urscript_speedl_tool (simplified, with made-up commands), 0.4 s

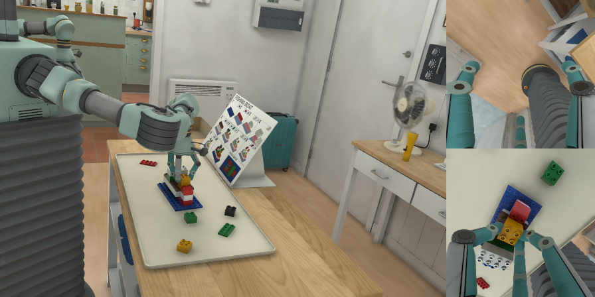R -81 556 1167, 2 100 -3, -89 0 -45, 17, tips 0 -40 146, 4 1 147, -5 1 146. L -669 418 1756, 0 100 0, 100 0 7, 142, tips 0 82 147, 71 -41 147, -71 -41 147. Base. Camera 648, 4 35 94, 99 -12 0

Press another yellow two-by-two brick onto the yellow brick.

right: speedl(in_tool([-0.005, -0.004, -0.025, 0.06, -0.01, 0.00]), a=5)
right: rq_move(232)
right: set_thumb([0.000, -0.066, 0.019])
right: set_index([0.077, 0.040, 0.067])
right: set_middle([-0.074, 0.039, 0.065])
left: speedl(in_tool([0.000, 0.001, 0.000, 0.00, 0.00, 0.00]), a=5)
left: rq_move(0)
left: set_thumb([0.000, 0.000, 0.000])
left: set_index([0.000, 0.000, 0.000])
left: set_middle([0.000, 0.000, 0.000])
set_base([0.000, 0.000, 0.000])
